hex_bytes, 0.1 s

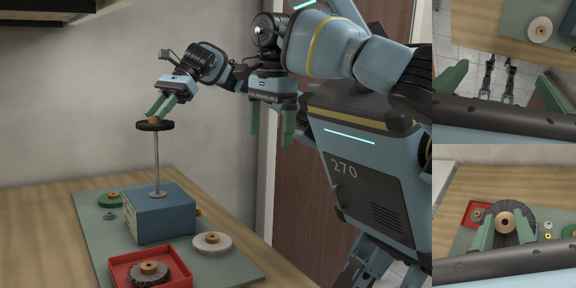R -155 172 969, -52 64 -57, -74 0 67, 32. L 114 181 780, 0 100 0, -44 0 90, 110. Base. Camera 507, 0 25 97, 100 -1 0

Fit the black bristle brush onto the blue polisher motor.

79D800853800800800C98800800800800800800000800800800
